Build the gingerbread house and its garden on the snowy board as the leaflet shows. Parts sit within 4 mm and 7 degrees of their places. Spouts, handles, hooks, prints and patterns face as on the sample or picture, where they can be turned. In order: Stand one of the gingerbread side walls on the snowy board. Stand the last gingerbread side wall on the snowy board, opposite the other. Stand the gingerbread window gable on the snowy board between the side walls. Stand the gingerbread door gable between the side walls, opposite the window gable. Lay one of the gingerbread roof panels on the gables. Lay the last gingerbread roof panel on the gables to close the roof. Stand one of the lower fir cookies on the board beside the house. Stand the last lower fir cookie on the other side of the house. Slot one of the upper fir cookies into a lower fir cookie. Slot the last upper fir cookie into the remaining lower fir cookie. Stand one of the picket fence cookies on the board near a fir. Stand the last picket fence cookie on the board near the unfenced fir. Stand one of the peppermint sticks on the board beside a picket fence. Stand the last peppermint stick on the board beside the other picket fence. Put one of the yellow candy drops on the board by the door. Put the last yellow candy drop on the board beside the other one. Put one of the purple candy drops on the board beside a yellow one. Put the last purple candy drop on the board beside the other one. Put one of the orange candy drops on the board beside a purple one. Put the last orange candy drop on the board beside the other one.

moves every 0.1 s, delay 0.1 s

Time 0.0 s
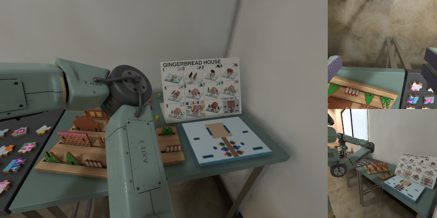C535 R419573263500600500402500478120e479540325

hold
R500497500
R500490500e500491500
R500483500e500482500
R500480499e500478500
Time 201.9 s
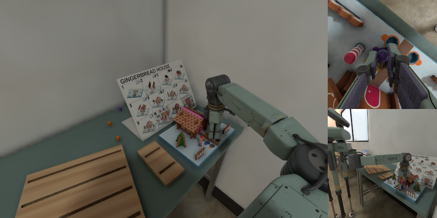C535 R558623377512599498481500402015e573566291

hold
hold
hold
R500500500500500500511
hold
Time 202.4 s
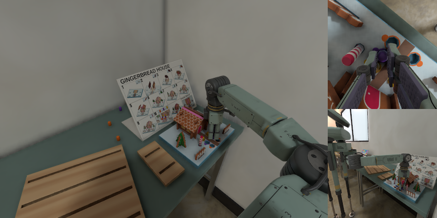C535 R558624377512599498481500402015e573567291

hold
hold
hold
hold
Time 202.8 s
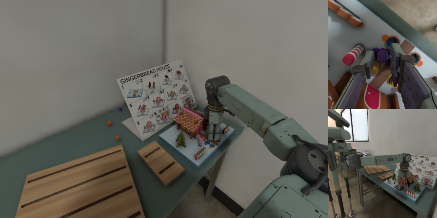C535 R558623377512599498481500402026e573566291

R500497500
R500490500
R499476500
R498462500
R495452500
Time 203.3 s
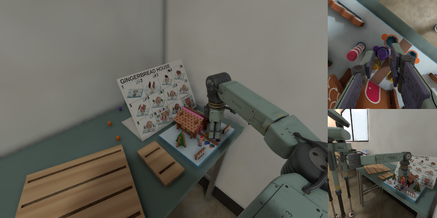C535 R558618377512599498481500402026e572564291

R490449500e491478504
R484449500501498500500e489477506
R478451501502495499500e488477505
R471456501503493499500
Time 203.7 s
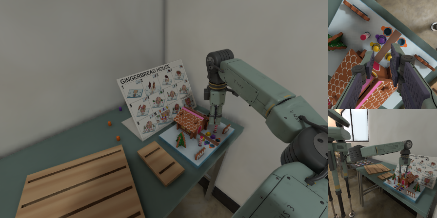C535 R554597377512599499482501402026e569554292

R463461501503491499500
R457469501503491499500
R452475501504490499500
R449482501505489499500
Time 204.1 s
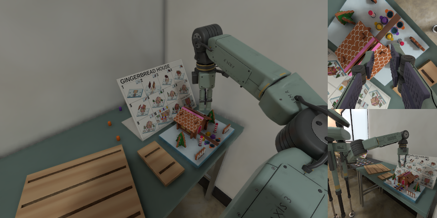C535 R539580377513599505494506400026e563545294

R449488501505488498500
R446493502505487498500
R446498501505487498500
R446501501505487497500e484498516
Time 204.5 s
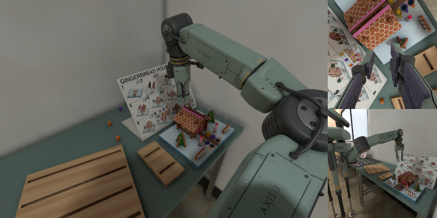C535 R516574378515598515512513402026e557541299

R446504501505487497500
R446507501505487497500
R447508502505486496500
R446510501506486495500e476506523
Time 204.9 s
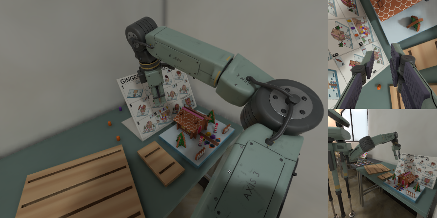C535 R493576379516596525531519407026e549539306

R447512501506486495500e475514526
R448513501506486495500e472510523
R448514501506486494500e469503520
R447515501506486494500
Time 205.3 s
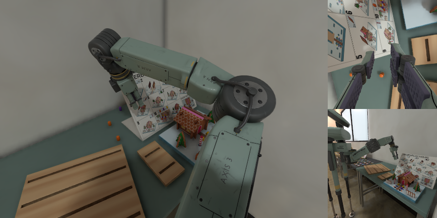C535 R470580379517592536552523418026e538542316

R448516501505487494500
R450518501505487493500
R449520502506487493500
R454522507506488493500
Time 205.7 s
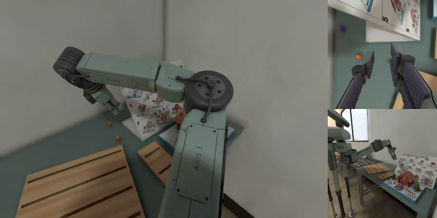C535 R447588380518587547570522432026e521543324

R460526514505488493500
R473525526505489493500e474522513
R487523539505489493500e484529513
R500520550505489492500e492523509
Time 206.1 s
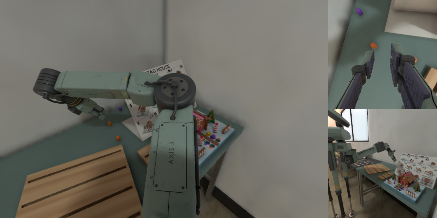C535 R430598386519580556583518447026e506548329

R505514553505490492500e495515505
R507510554505491493500
R507510555504491493500
R508511554504492493500
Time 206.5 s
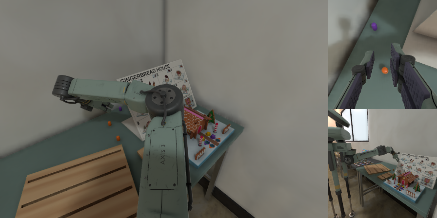C535 R430604408519574564591511461026e501556333

R509514554504492493500
R508517548504493494500
R507519538504495495500
R505518523503497497500
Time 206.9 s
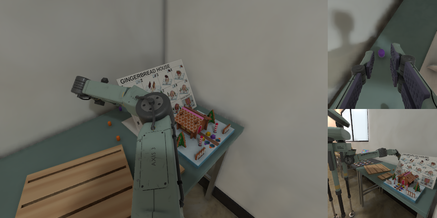C535 R433611430519569570596502472026e494563334

R504515511
R503510504
R502505501
R501501500500500500500
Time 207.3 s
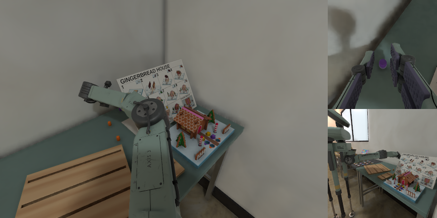C535 R434617436519567572597500474026e492568335

hold
hold
R501505501500500500505
R501510501
R501513501
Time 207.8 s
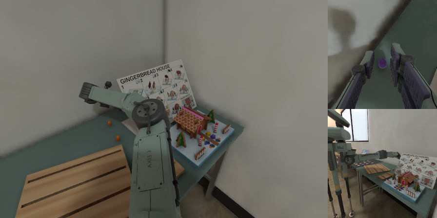C535 R434618436519567572597500475027e492568335

R500513500
R500513500
R500513500
R500510500
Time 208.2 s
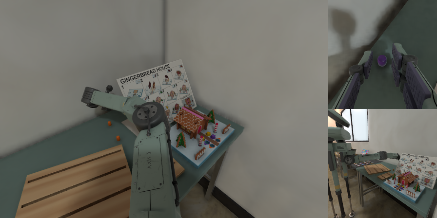C535 R434623437519567572597500475031e492571336

R500507500
R500503500
hold
hold
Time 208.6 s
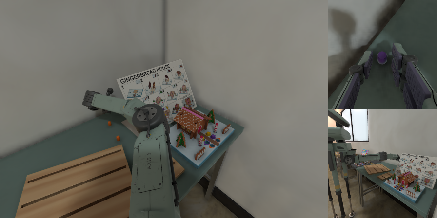C535 R434627437519567572597500475031e492572336

R500500500500500500478
hold
hold
hold
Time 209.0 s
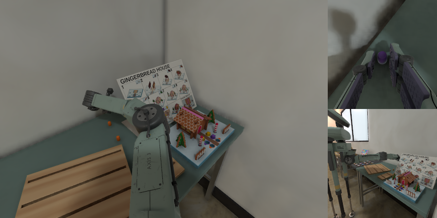C535 R434627437519567572597500475020e492572336

hold
hold
R500499500
R500493500500500500504
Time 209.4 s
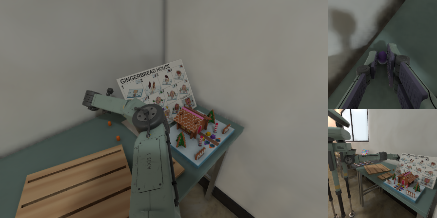C535 R434627437519567572597500475015e492572336

R500485497
R496479488
R492479477
R486485464
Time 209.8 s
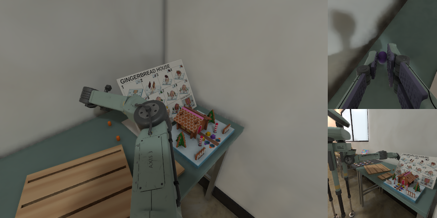C535 R433620433519567572597500475015e493569336

R483492456
R482496451
R482497450
R481498449
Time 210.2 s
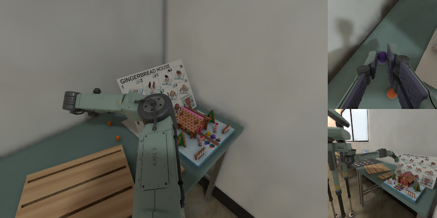C535 R426616414519566572597500475015e496563334

R481499450
R482501451e490492498
R482504452e488493498
R486511463
